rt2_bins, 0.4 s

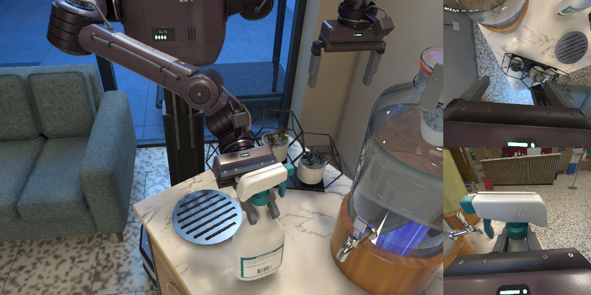R 709 142 216, 92 20 -34, 22 -98 0, 30. L 464 348 333, 0 0 -100, 0 -100 0, 110. Camera 1090 26 680, -77 9 -63, 11 99 0

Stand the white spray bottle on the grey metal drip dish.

0 63 96 131 128 127 155 255 127 127 128 128 128 128 0
